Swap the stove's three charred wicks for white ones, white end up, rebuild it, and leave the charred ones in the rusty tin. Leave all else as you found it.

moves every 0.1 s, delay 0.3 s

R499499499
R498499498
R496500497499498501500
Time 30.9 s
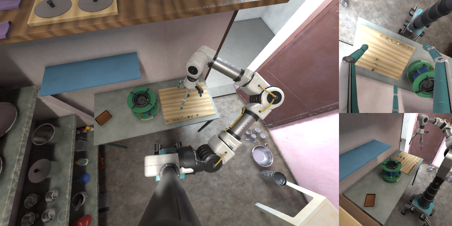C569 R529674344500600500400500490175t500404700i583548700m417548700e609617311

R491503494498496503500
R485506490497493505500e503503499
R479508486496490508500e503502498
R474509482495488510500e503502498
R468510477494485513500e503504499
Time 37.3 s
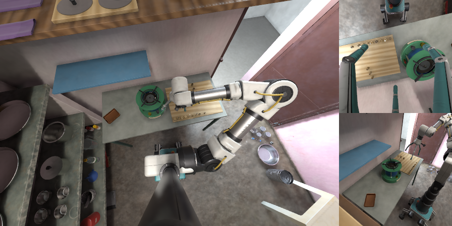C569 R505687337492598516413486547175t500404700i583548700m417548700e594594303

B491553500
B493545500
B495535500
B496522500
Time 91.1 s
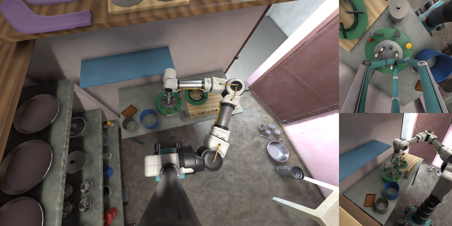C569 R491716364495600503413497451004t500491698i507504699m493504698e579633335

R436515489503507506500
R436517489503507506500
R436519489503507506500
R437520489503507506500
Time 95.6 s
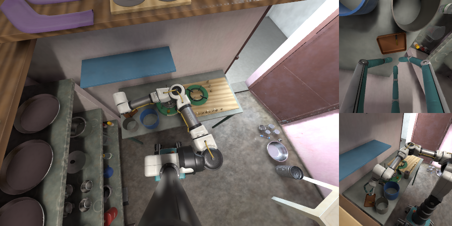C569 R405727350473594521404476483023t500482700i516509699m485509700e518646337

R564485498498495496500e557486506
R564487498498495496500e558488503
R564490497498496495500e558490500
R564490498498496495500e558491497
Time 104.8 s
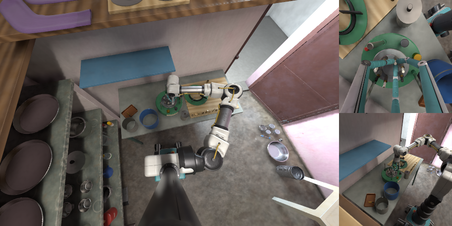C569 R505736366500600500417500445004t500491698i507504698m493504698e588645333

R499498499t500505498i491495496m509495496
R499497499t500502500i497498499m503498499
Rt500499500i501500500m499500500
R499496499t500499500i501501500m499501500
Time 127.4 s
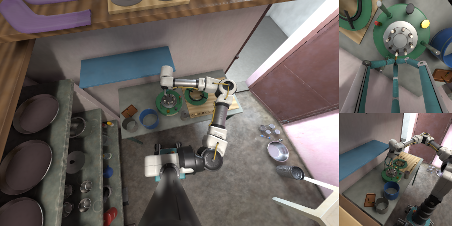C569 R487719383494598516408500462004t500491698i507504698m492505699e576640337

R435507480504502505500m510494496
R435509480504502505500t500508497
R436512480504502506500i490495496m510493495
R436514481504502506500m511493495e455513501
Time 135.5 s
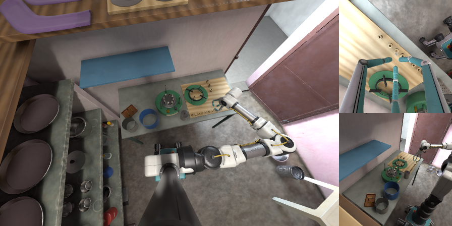C569 R606745357496599514408502460023t500482699i515509700m484509699e642656263

hold
hold
hold
hold
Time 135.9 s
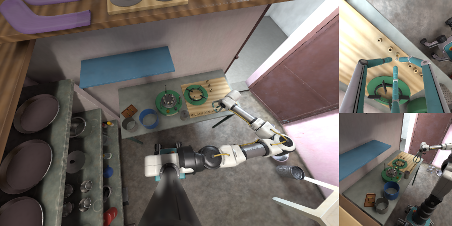C569 R607749357497599514408503460023t500482699i515509700m484509699e642656263

hold
R499498499
hold
R498498499
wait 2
R499498499
hold
R499499499
R499506499
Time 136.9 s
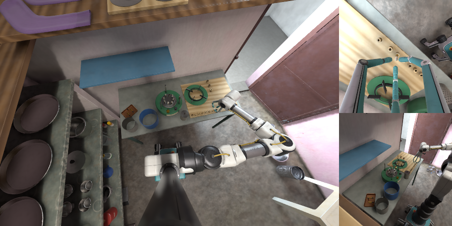C569 R607749357497599514408503460023t500482699i515509700m484509699e642656263

R499513498
R499516498
R499514499t500503500i498498500m502499500
R499509499t500505500i496497500m504498500
R498505499t500505500
Rt500505500i495498500m504498500
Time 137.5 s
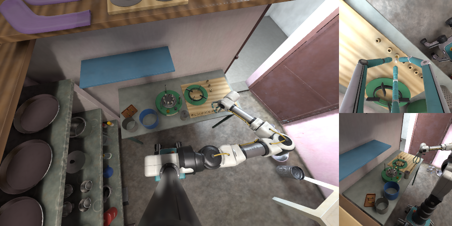C569 R607753357497599514408503460023t500482699i515509700m485509699e642656264

R499500499t500505500i496498500m504498500
Rm504498500
Rt500504498i495497498m505497498
Rt500508497i490494496m509494496
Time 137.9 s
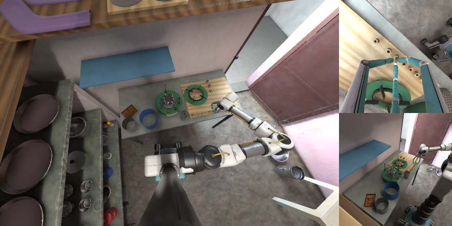C569 R607755357497599514408503460011t500488699i510506700m489507699e641657265

R499496499t500510496i487493494m512493495
R499488499i487493495m512493495
R498477499
R491468501i488492495
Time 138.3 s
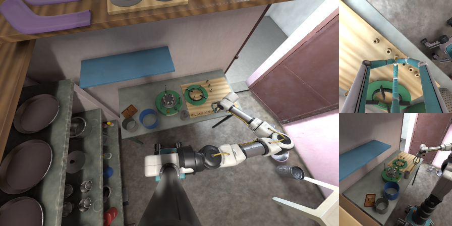C569 R607756357497599514408503460005t500492699i508504699m492505699e641657265

R481464504
R466464509
R453466513
R444470515
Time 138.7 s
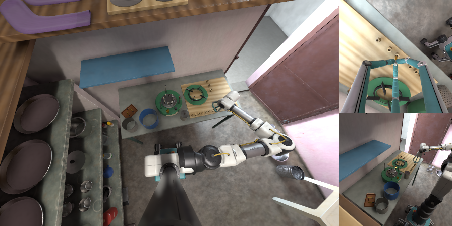C569 R605748357497599514408503460004t500492698i507504699m492505699e642656264

R440473516
R438477516e485495546
R438479516
R438480517
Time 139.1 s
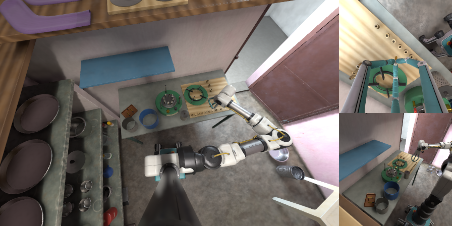C569 R589737362497599514408503460004t500492698i507504699m492505699e639655276

R438482517
R437483517
R437484517
R436485517e467493546
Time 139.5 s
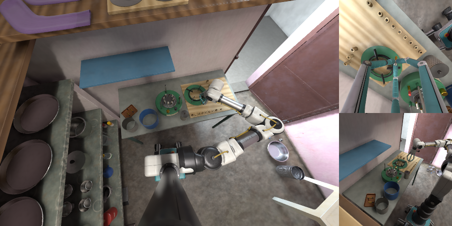C569 R568730367497599514408503460004t500492698i507504699m492505699e631653293

R436487517
R436488517
R436488517
R436489517
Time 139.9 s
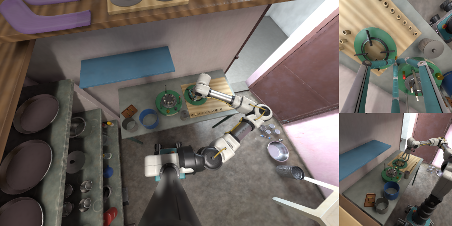C569 R546724373497599514408503460004t500492698i507504699m492505699e619650310

R436490517
R436492517e450494533
R438495516
R445498514
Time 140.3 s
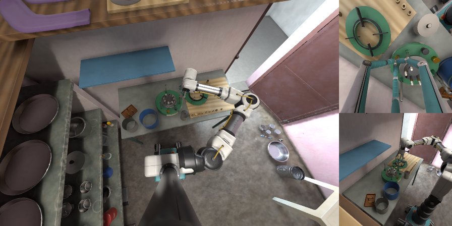C569 R524720379497599514408503460004t500492698i507504699m492505699e602648325

R455504511
R472511507
R487517503
R497514500
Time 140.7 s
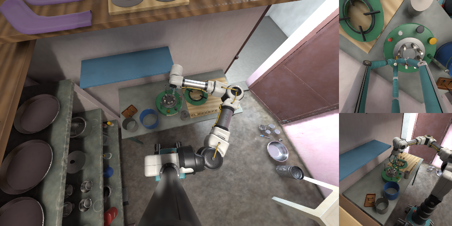C569 R503720385498599513408503460004t500492698i507504699m492505699e585649335

R500507499
hold
hold
hold
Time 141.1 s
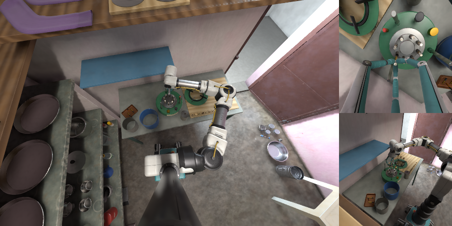C569 R499725387497599514408503460004t500492698i507504699m492505699e583652336

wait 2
R498502499
R497504499
R497506499
R498506499
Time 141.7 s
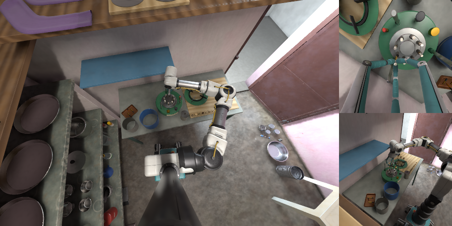C569 R498726387497599514408503460004t500492698i507504699m492505699e583652336

R499508499
R499510499
R499513499
R499515498
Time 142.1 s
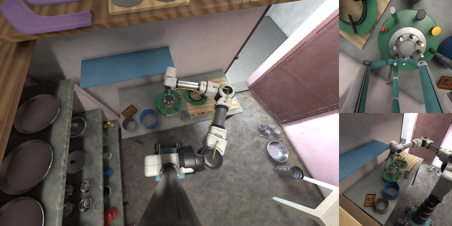C569 R498728387497599514408503460004t500492698i507504699m492505699e582653336

R499515498e500506500
R499513499
R499508499
hold
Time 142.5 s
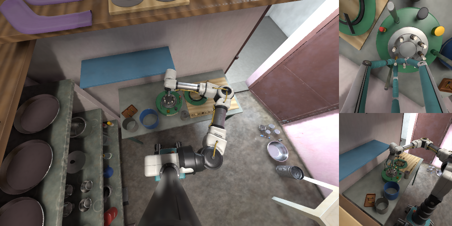C569 R498734387497599514408503460004t500492698i507504699m492505699e582656336

hold
hold
Rt500506498i490495496m509495496
R499498499t500502500i497498499m503498499
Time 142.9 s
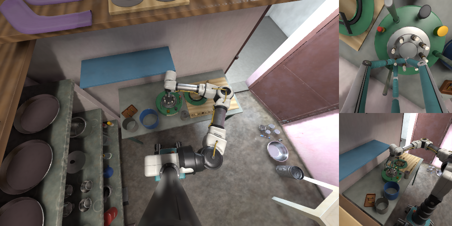C569 R498736387497599514408503460004t500492698i507504699m492505699e582656336

Rt500499500i501500500m499500500
R499496499t500499500i501501500m499501500
R499487499t500498500i501501500m498501500
R501477497500499500500t500498500i502501500m498501500
R506466490499497499500t500494500i505503500m495503500
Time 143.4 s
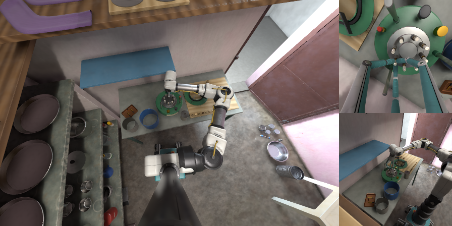C569 R498736387497599514408503460007t500491699i509505699m491505699e582656336

R513460481498495499500t500497500i503502500m498501500
R522462470497493499500t500492500i507504500m494503500
R529468461497492499500t500489500i510506500m490505500e535481482
R534477454497492498500t500484500i514508500m486508500e540486478
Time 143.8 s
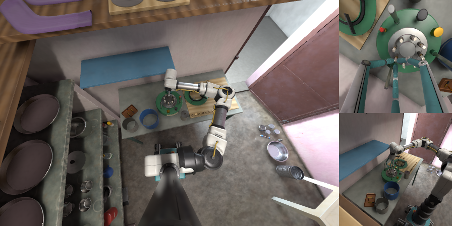C569 R499728385497599513409503458015t500486699i512507699m488507699e585652335

R535484452497492498500t500483500i515509500m484509500e542491475
R536493450496492498500t500483500i515509500m484509500e542498473
R536498451496492498500t500483500i515509500m485509500
R536506451496492498500t500485500i513507500m487508500
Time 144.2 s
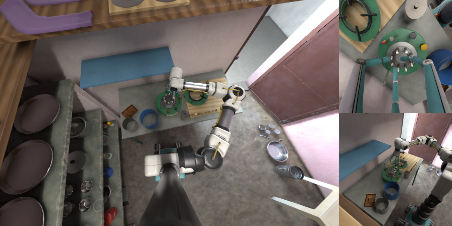C569 R510717372497599510413503450043t500472699i524514699m476514699e598646328

R535514453496492498500
R532525456496492498500i504502500
R528534461496492498500
R521542470496492498500
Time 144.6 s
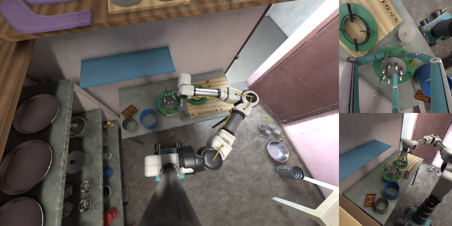C569 R523717355498600507419502442085t500451699i542524699m458524699e612647318

R514546479497493499500e513520485
R507541489498495499500
R503533495
R500519498
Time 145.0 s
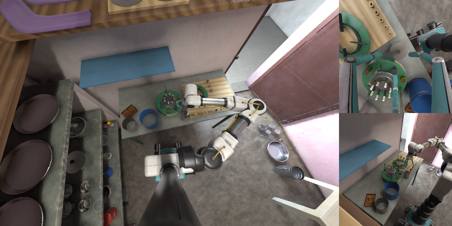C569 R533730342500600502425501434090t500448699i544525699m456526699e619654311

R499508499500499500500
hold
R499499499500500500500
hold
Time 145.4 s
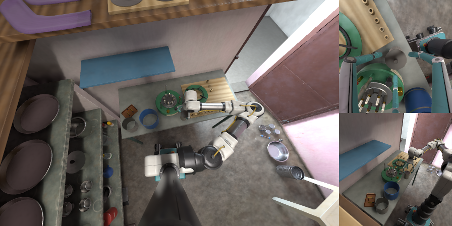C569 R534741340501600501427501431090t500448699i544525699m456526699e619658310

hold
R498506499
R498513499
R498519499
R498519499
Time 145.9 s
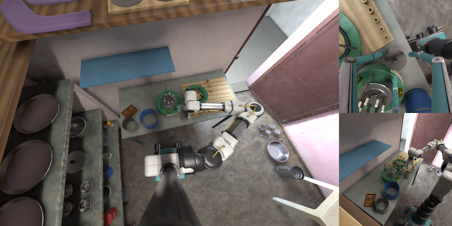C569 R534741340500600500427501431090t500448699i544525699m456526699e619658310

R498517499
R498514499t500503500i497499500m503498500
R498509499t500509500i493496500m508496500
R499505499t500512500i490494500m511494500
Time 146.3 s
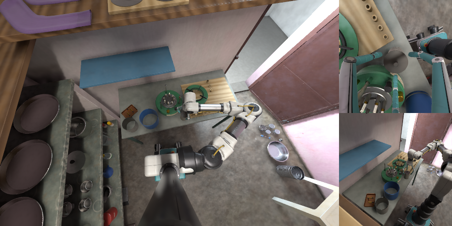C569 R534748340501600500427500431090t500448699i544525699m456526699e619662311

Rt500512500i490494500m510494500
Rt500501500i499499500m501499500
R499499499t500503499i494496499m505497499
R499498499t500509498i486492497m513493497
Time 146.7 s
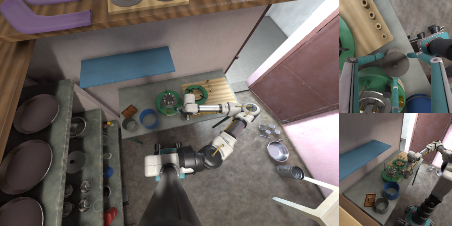C569 R534751340500600500427501431071t500459699i537521699m464521699e618663311

R499492499t500516497i479488495m520489496
R499483499
R499474499i481488496
R498469499e503484498
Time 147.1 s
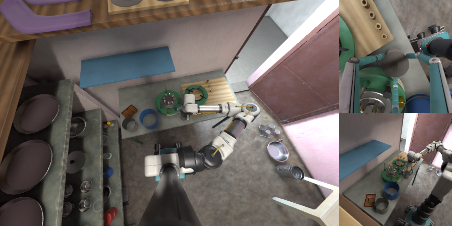C569 R534751340500600500427501431066t500460699i535520699m466520699e618663311

R499472499e503483498
R499477499m517489496e502488498
R499486499e503494497
R499492499
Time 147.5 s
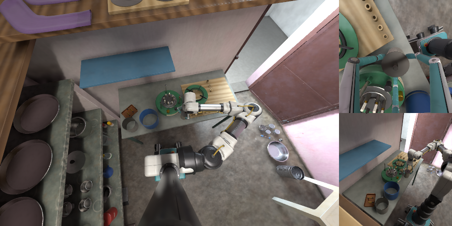C569 R533743340500600501427501431066t500461698i535520699m467519699e619658311

hold
hold
hold
R494488498
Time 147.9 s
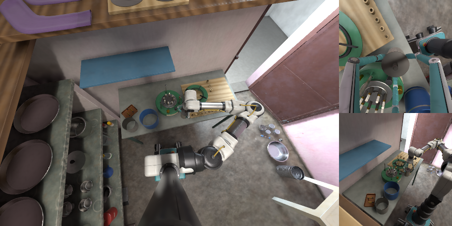C569 R533739340500600500427501431066t500461698i535520699m467519699e619657311

R488475498
R479460502
R472451507
R467446515
R464446521
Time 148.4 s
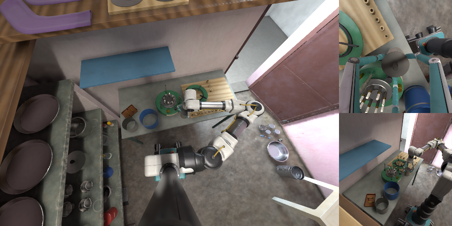C569 R531734340500600501427501431066t500461698i535520699m467519699e617654313

R463449527e467471524
R463453533
R462458538
R462464543
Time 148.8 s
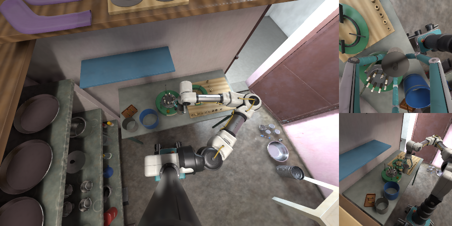C569 R520716346501600500427501431065t500461698i535520699m467519699e606644322

R462476547
R464489548e456495521
R470507542
R478522532i482487496
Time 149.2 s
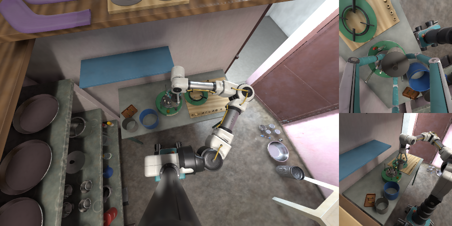C569 R507701360501600500427500431065t500461698i535520699m467519699e590637331

R488531518
R495530507
R499520501
R500509499
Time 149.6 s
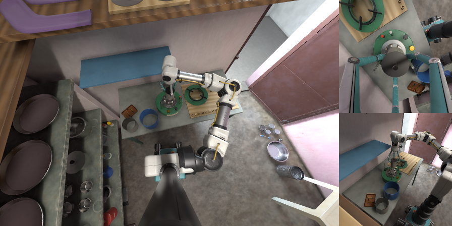C569 R498705374501600499427500431065t500461698i535520699m467519699e580640336

hold
hold
hold
hold
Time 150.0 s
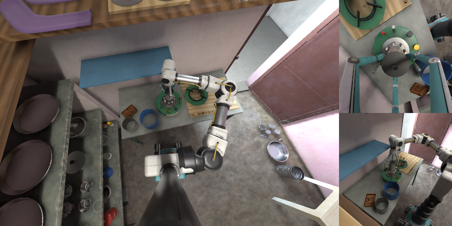C569 R497712375501600500427501431066t500461698i535520699m467519699e580643336

hold
R498500499
R497504499
R497512499
R498519499
R499525498e500510501
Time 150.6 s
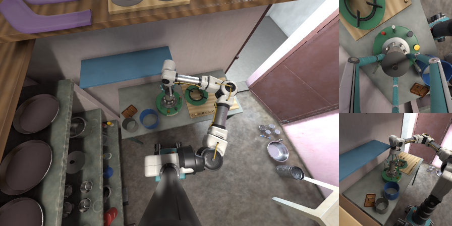C569 R497712375500600500427501431066t500461698i535520699m467519699e580643336

R499527498
R499524499
R499519499
R499515499
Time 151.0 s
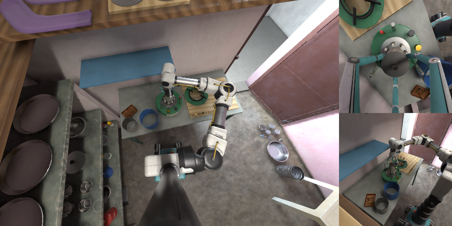C569 R497721375501600500427501431066t500461698i535520699m467519699e580647336

R499511499
R499507498
hold
hold
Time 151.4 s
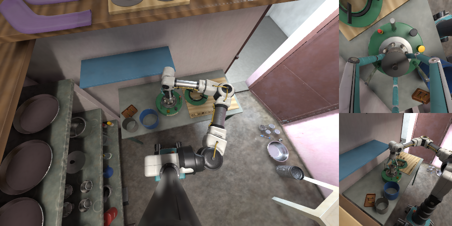C569 R497727375500600500427501431066t500461698i535520699m467519699e580650337

hold
Rt500511498i486490497m513492497
R499498499t500504499i495497499m504497499
Rt500499500i501500500m499500500
R499496499t500499500i501501500m499501500
R499486499t500498500i502501500m499501500
R499473499t500498500i502501500m498501500
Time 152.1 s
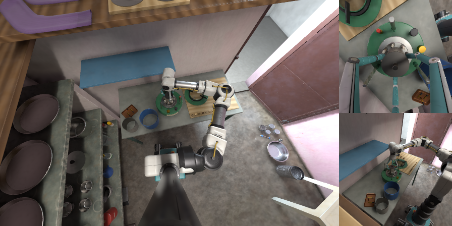C569 R497728375500600500427501431067t500460698i535520699m466519699e580651337

R499460499t500495500i505503500m495503500
R498455498t500491501i508504501m491505501
R494460498500501500500
R486471496500502501500t500504501i496498500m504498501e491485502
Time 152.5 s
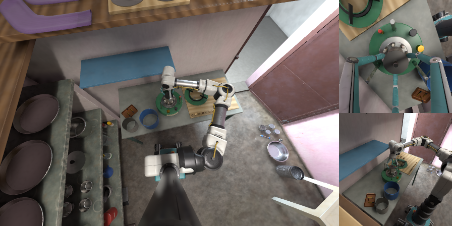C569 R497721375500600501427501431074t500456698i539522699m463521699e580647336

R470487494501503502500t500512500i490495500m510494500e483493506
R455498492502505504500t500512500i489495500m510494500e475497508
R443507490503506505500t500512500i489494500m510494500
R438511490504507505500t500512500i489494500m511494500
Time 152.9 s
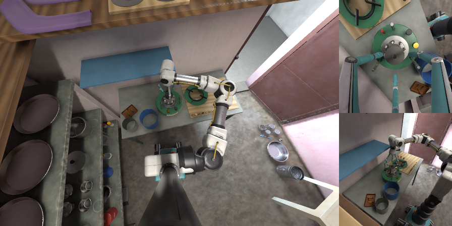C569 R492710375499600501426500433075t500456700i539522700m462522700e576642337

R436515489504507505500t500512500i489494500m511494500
R436517488504508506500t500512500i489494500m511494500
R437518488503508506500t500512500i489493500m511494500e458512506
R437519488503508506500t500512500i489493500m511494500
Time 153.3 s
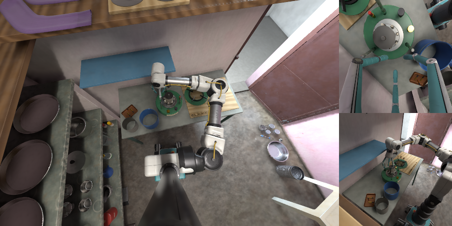C569 R472714372494600505421498439044t500472699i526515700m475514700e563644340

R437519489504507506500t500511500i489493500m510494500
R437521489504507506500t500504499i494497498m506496498
R438522489504507506500t500501500i498499500m502499500
R439523489504507506500t500502499i497498499m503498499e454517496
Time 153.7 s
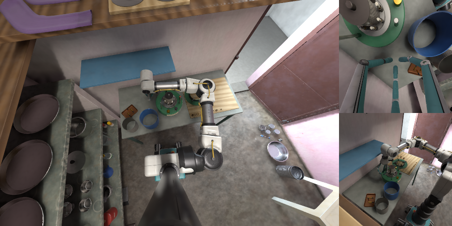C569 R449721368488599509416495447014t500487700i512507700m488507700e548648342

R439524489504507506500t500509498i489494497m510494497e455517493
R439525489504508506500t500499500i499500500m501500500e454518490
R440527489504508506500t500504499i494497498m506497498e453522487
R440528489504508506500t500498501i503502501m497502501e452523484
